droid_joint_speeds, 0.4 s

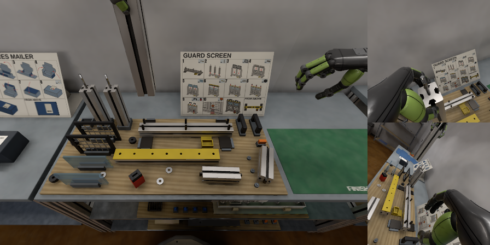R joints 64 72 -41 85 128 -82 -56, 465 -341 344, 12 32 -94, 32 88 34, 46, tips 15 16 124, 23 77 125, 6 77 125, -10 40 66, -21 39 59. L joints 119 42 -71 97 95 -87 69, 469 102 541, 0 -42 -91, -100 0 0, 37, tips 15 -21 124, 23 -73 125, 6 -73 125, -10 -43 56, -22 -42 51. Torso joints 460. Base. Head 0 49. Camera 102 -1 626, 66 0 -75, 0 -100 0

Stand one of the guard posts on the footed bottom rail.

[0.00, 0.00, 0.00, 0.00, 0.00, 0.00, 0.00, 0.52, 0.000, 0.000, 0.000, 0.000, 0.000, 0.000, 0.000, 0.000, 0.000, 0.000, 0.000, 0.000, 0.000, 0.000, 0.000, -0.03, -0.53, -0.14, -0.10, -0.23, 0.15, 0.40, 0.77, 0.000, 0.000, 0.000, 0.000, 0.000, 0.000, 0.000, 0.000, 0.000, 0.000, 0.000, 0.000, 0.000, 0.000, 0.000, 0.001, 0.000, 0.000, 0.000, 0.00, 0.00]
